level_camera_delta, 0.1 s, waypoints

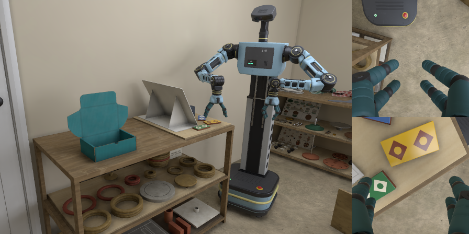R 267 473 1669, 1 100 2, 99 -1 11, 112, tips 18 -66 132, 19 66 131, -19 66 131, -19 -66 131. L 618 475 1657, 0 100 0, 85 0 -53, 34, tips 18 25 131, 19 -25 131, -19 -24 131, -19 24 131. Base. Camera 565, 1 28 96, 100 -2 0

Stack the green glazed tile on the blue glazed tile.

R432509445498452500500t500500500i500500500m500500500r500500500 L499500500500501499501t500501500i500500500m500502501r500500500 B500500500
